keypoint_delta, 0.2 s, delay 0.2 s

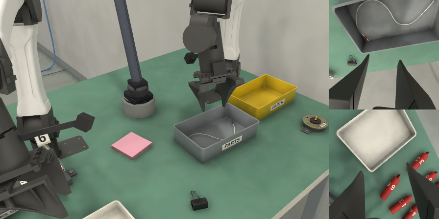R -171 414 371, 33 91 -25, 21 -33 -92, 75. L 115 412 668, 17 93 -31, 97 -11 21, 50. Camera 537, 0 54 84, 100 1 0

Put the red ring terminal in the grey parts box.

L504478511
